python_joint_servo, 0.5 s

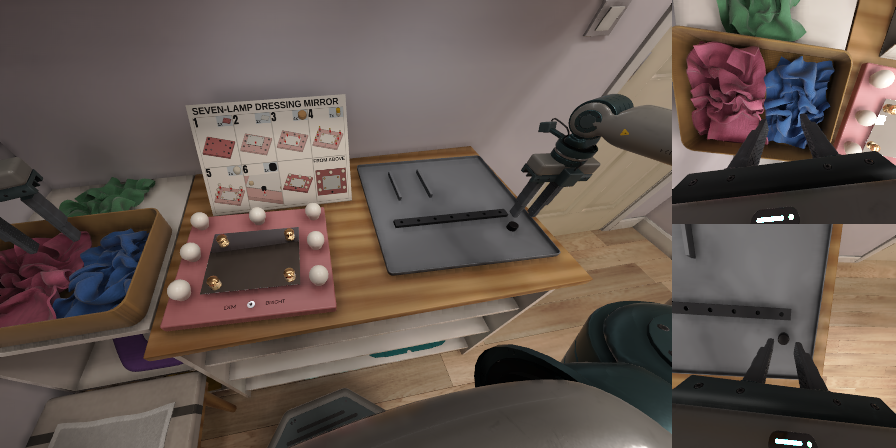R joints 72 94 -78 102 -90 84 -156, 413 -655 73, 0 0 -100, -28 -96 0, 38. L joints 82 57 -71 95 87 -103 44, 611 411 156, 0 0 -100, 12 -99 0, 60. Torso joints 648. Base. Head -19 49. Camera 128 -27 570, 62 -21 -76, -33 -95 0
right.servo_j([1.255, 1.640, -1.361, 1.777, -1.568, 1.463, -2.714])
right.gripper.move(0.038)
left.servo_j([1.439, 1.000, -1.233, 1.666, 1.517, -1.802, 0.766])
left.gripper.move(0.060)
torso.move(0.648)
base.move(0.000, 0.000, 0.000)
head.move(-0.331, 0.856)

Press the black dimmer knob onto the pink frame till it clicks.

right.servo_j([1.249, 1.639, -1.365, 1.781, -1.575, 1.453, -2.708])
